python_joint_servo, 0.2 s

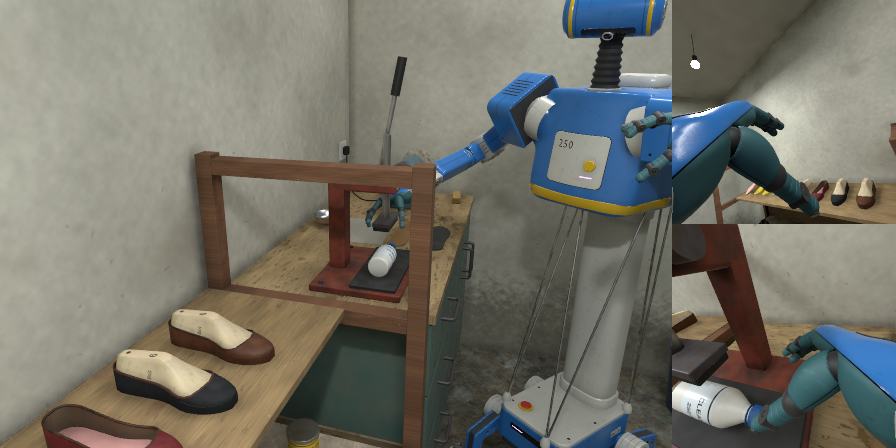R joints -36 55 9 124 20 -29 101, 434 -413 126, 58 49 -66, 65 -76 0, 91, tips 15 -6 124, 21 100 126, 4 100 126. L joints -9 46 42 135 89 -46 11, 453 325 463, 65 -58 -50, -63 -4 -77, 96, tips 15 12 123, 21 -106 124, 4 -106 125. Torso joints 669. Base. Camera 1324 791 632, -48 -82 -32, -86 51 -1
right.servo_j([-0.635, 0.967, 0.152, 2.169, 0.349, -0.502, 1.762])
right.gripper.move(0.091)
right.move_thumb(0.015, -0.006, 0.124)
right.move_index(0.021, 0.100, 0.126)
right.move_middle(0.004, 0.100, 0.126)
left.servo_j([-0.155, 0.796, 0.741, 2.361, 1.546, -0.801, 0.197])
left.gripper.move(0.096)
left.move_thumb(0.015, 0.012, 0.123)
left.move_index(0.021, -0.106, 0.124)
left.move_middle(0.004, -0.106, 0.125)
torso.move(0.669)
base.move(0.000, 0.000, 0.000)

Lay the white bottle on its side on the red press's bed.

finish()
